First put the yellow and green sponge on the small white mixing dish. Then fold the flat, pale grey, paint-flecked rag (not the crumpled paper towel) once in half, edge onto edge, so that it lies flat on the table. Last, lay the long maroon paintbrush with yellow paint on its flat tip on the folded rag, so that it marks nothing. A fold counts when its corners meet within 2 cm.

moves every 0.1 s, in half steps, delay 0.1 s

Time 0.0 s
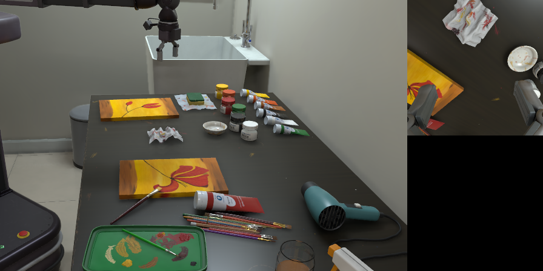C524 R474592617500600500556500583070e449543617

hold
R502500505500502500500
R504500518500504500500
R512500539500510500500
R519500561500516500500
R524500581500520500500
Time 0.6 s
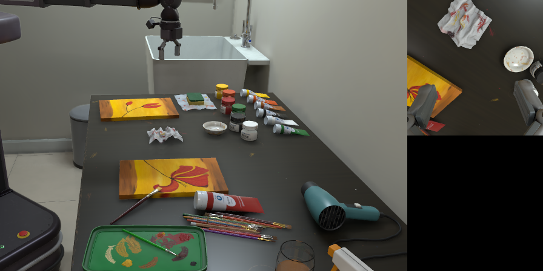C524 R477592625500600500561500579070e452543624

R527500594500524500500
R528500601500526500500
R530500605500526500500
R531500603500526500500
R529500602501526498500
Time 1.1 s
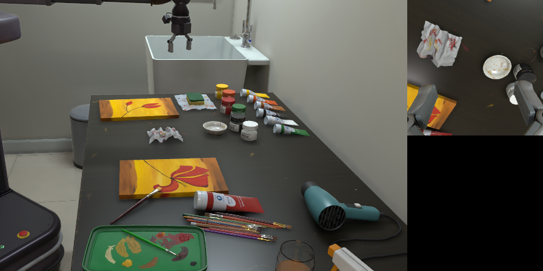C524 R485592652500600499578501562070e460543648

R528500604503526499500
R529500602502524501500
R529500602500526500500
R529500602500526500500
R529500602501526498500
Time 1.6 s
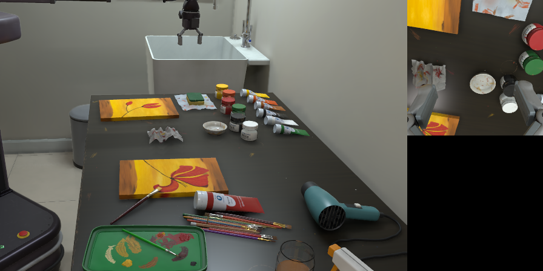C524 R493592680500600500591500541070e469543673

R529500602501526498500
R528500597502524501500
R524500586502522501500
R519500565500516500500
R512500542500510500500
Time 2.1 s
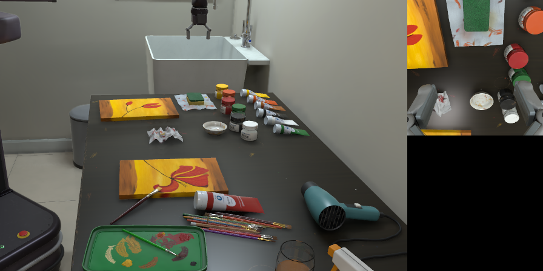C524 R499592704500600500598500521070e476543695

R505500521
R501500507
hold
hold
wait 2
R500502500
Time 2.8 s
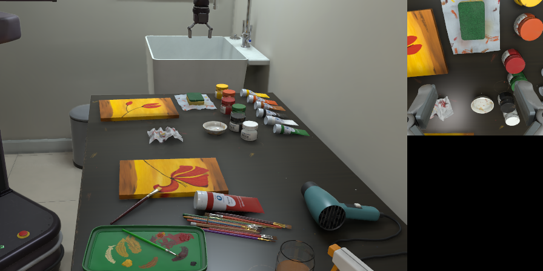C524 R500592707500600500598500519070e477543697

R500510500e500512500
R500522500500502500500e500522500
R500534500e500534500
R500544500e500540500
R500554500e500544500
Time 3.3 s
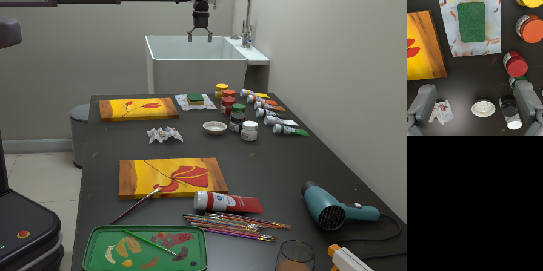C524 R500598707500600500598500519070e477550697

R500558500e500544500
R500558500e500544500
R501556498e500544500
R501556498e501544498
R500558500e500544500
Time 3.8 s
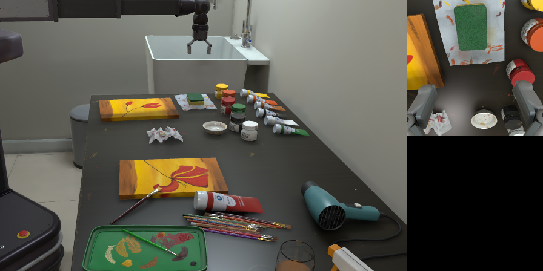C524 R500611707500600500598500519070e477562697

R500556500e500544500
R500556500e500544500
R500558500e500544500
R500556500e500544500
R500556500e500544500
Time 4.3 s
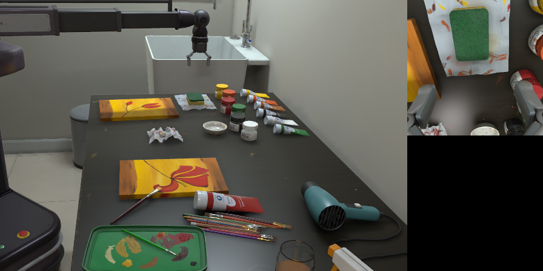C524 R500624707500600500598500519070e477575697

R500556500e500544500
R500556500e500544500
R500556500e500544500
R500554500e500544500
R500548500e500544500
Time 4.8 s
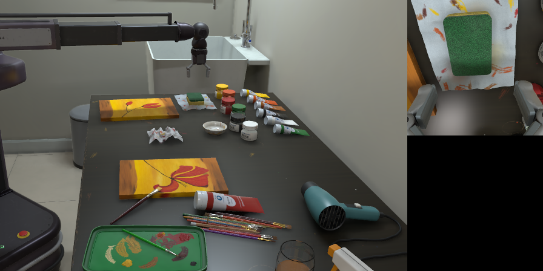C524 R500636707500600500598500519070e477587697

R500536500e500536500
R500520500e500522500
R500506500
hold
hold
R495500497501498498500
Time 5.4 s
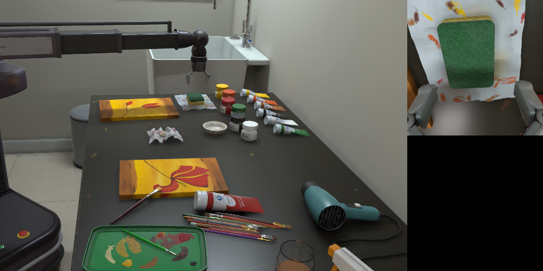C524 R500641707500600500598500519070e477592697

R488500496
R488500496500498500500
hold
R500500500
hold
hold
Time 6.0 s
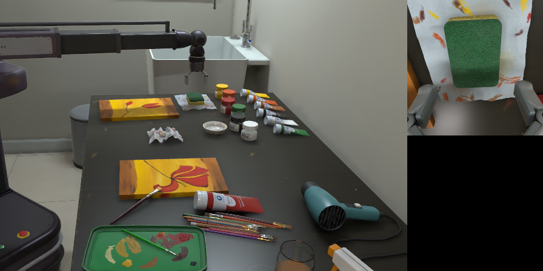C524 R498641706500600500598500520070e475592697

R500510500e500510500
R500526500e500526500
R500542500e501538498
R500552500e501544498
R500556500e501546498
R500556500e501544498
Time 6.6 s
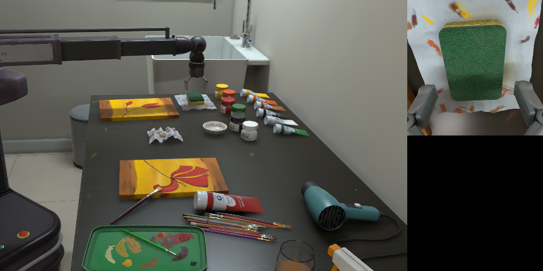C524 R498650706500600500598500520070e475603697

R500550500e500544500
R500538500e500538500
hold
hold
hold
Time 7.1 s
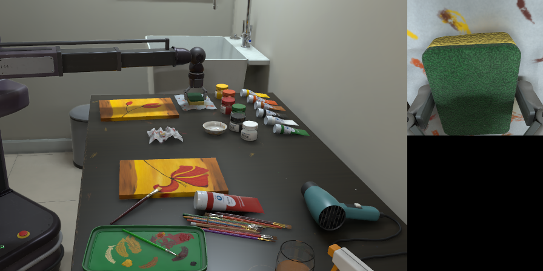C524 R498659707500600500598500520070e475610697

hold
hold
R500500500500500500483
hold
hold
hold
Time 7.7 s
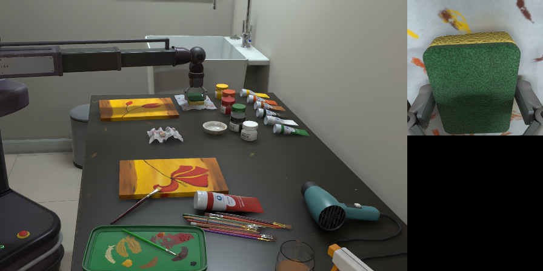C524 R498659707500600500598500520062e475610697

R501500498500500500492
hold
hold
hold
R500498500
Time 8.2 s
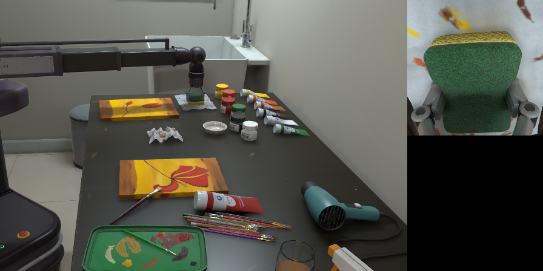C524 R498659706500600500598500520052e475610697

R500488500e500488500
R502472501e500472500
R500456500e500460500
R500446500e500456500
R500444500e500456500
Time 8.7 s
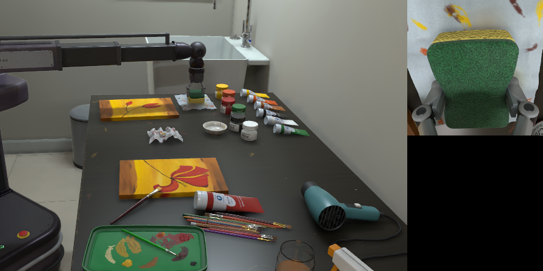C524 R498651706500600500598500520051e475602697

R500446500e500456500
R500456500e500456500
R500474500e500474500
hold
hold
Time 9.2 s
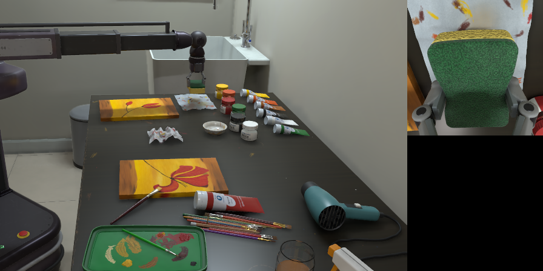C524 R498642706500600500598500520051e475594697

R504502488500496500500
R506500474500492500500
R513500453500486500500
R518500433500480500500
R523500413500476500500
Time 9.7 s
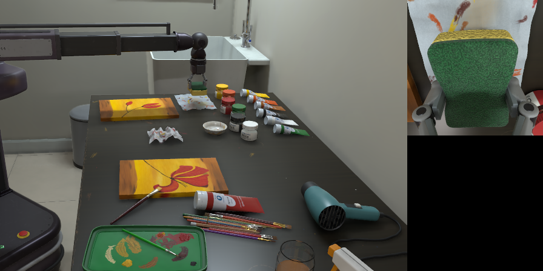C524 R501643697500600500595500530051e477594688

R524500403500472500500
R526500399500470500500
R527500397500470500500
R526500399499472502500
R526500399499472502500
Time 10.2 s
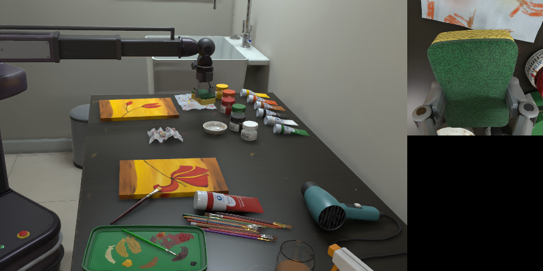C524 R508643670500600500584500554051e484594664

R528500400500470500500
R526500399500470500500
R526500399498470499500
R527500402498472499500
R523500409500474500500
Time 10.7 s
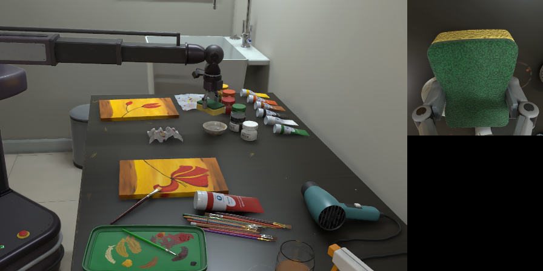C524 R515643642500600500566500575051e490594640

R521500423500478500500
R514500446500484500500
R507500468498490499500
R503500486
hold
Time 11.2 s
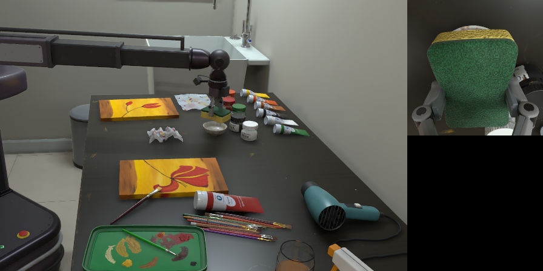C524 R518643629500600500555500583051e493594628

hold
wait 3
R500510500e503510499
R500526500e503526499
R500540500e503540499
R500540500e503540499
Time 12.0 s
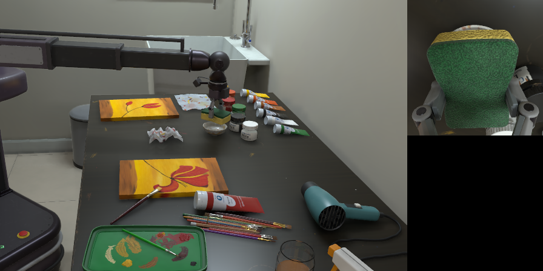C524 R518646629500600500555500583051e493599628

R500530500e503532499
R500514500e503516499
hold
hold
hold
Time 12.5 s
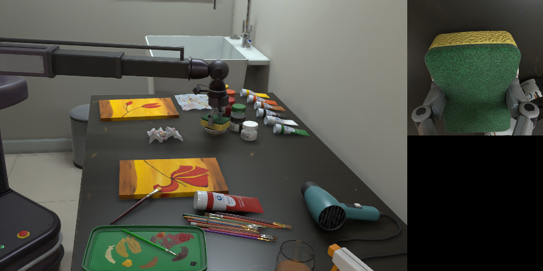C524 R518651629500600500555500583052e493603628

hold
R500500500500500500518
hold
hold
hold
hold
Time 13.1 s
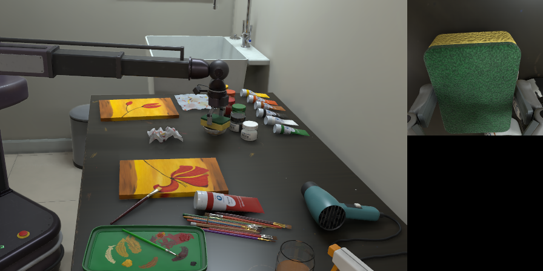C524 R518651629500600500555500583070e493603628

hold
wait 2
R500496500
R500482500e503482499
R500464500e503466499
R500454500e503456499
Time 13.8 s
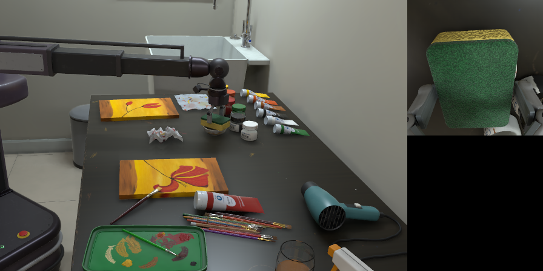C524 R518648629500600500555500583070e493599628

R500456500e503456499
R500466500e503466499
R500482500e503482499
hold
hold
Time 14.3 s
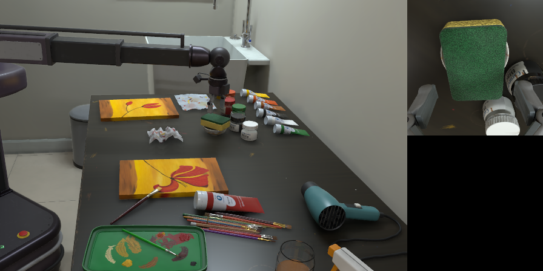C524 R518640629500600500555500583070e493592628

hold
hold
R496498509500496500460
R491498522500490500500
R480500544500482500500
R469500565500476500500
